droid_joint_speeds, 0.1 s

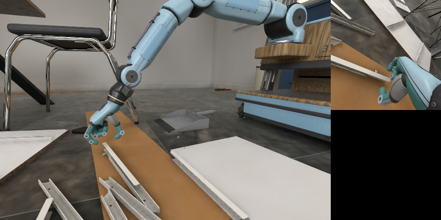R joints 2 78 6 65 -15 8 6, 1096 -31 37, -14 -2 -99, 99 9 -14, 33, tips 15 13 110, 15 80 111, 6 43 74, -10 40 66, -22 39 60. Torso joints 27. Camera 1074 550 262, -30 -93 -21, -95 30 0

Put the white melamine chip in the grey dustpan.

[0.50, 0.23, 0.92, -0.16, -0.54, 0.32, -1.11, 0.65, 0.000, 0.000, 0.000, 0.000, 0.000, 0.000, 0.000, 0.000, 0.000, 0.000, 0.000, 0.000, 0.000, 0.000, 0.000, 0.000]
